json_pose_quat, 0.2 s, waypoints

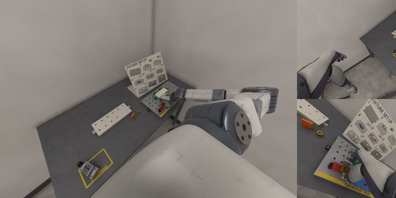R 359 -483 70, -1 -1 -100, 100 -8 -1, 24, tips 15 27 125, 24 68 126, 6 65 126, -10 40 66, -21 39 60. L 333 509 484, 0 0 -100, -100 0 0, 96, tips 15 12 123, 21 -106 124, 4 -106 125, -13 -107 122, -28 -104 102. Base. Head -45 50. Camera 106 -56 720, 45 -45 -77, -71 -71 0
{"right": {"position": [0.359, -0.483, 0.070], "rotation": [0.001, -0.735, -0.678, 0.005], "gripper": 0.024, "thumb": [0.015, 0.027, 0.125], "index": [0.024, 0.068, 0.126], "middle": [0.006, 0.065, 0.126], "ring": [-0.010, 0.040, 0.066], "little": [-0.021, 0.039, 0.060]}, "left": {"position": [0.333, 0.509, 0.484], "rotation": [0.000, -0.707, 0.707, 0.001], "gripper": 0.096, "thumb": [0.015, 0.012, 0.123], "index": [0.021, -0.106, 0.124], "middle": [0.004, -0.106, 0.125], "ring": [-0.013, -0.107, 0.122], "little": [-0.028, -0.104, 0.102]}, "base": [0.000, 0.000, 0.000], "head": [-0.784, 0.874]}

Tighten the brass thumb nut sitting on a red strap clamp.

{"right": {"position": [0.359, -0.482, 0.071], "rotation": [0.002, -0.733, -0.681, 0.001], "gripper": 0.008, "thumb": [0.015, 0.036, 0.122], "index": [0.023, 0.062, 0.124], "middle": [0.006, 0.062, 0.124], "ring": [-0.010, 0.040, 0.063], "little": [-0.021, 0.039, 0.058]}, "left": {"position": [0.332, 0.511, 0.484]}, "head": [-0.781, 0.874]}
